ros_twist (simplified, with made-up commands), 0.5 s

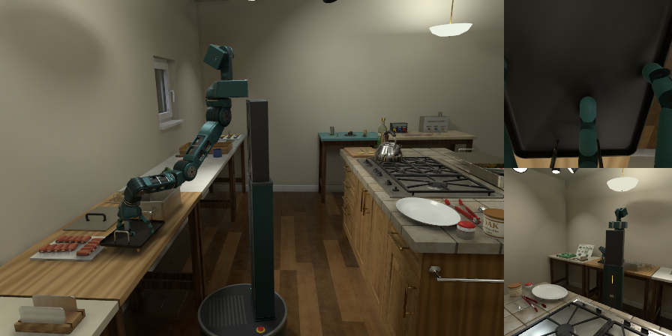R 488 334 57, 0 0 -100, -76 65 0, 109, tips 0 -103 143, 69 40 154, 5 -3 141. Base. Camera 113 1749 685, -11 -96 -24, -99 12 -3

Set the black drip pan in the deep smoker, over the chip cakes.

twist: {linear: {x: 0.020, y: -0.050, z: 0.225}, angular: {x: 0.00, y: 0.00, z: -0.01}}
gripper: {position: 0.134}
thumb: {thumb_x: 0.000, thumb_y: 0.000, thumb_z: 0.000}
index: {index_x: 0.000, index_y: 0.000, index_z: 0.000}
middle: {middle_x: 0.000, middle_y: 0.000, middle_z: 0.000}
cmd_vel: {linear: {x: 0.000, y: 0.000}, angular: {z: 0.000}}
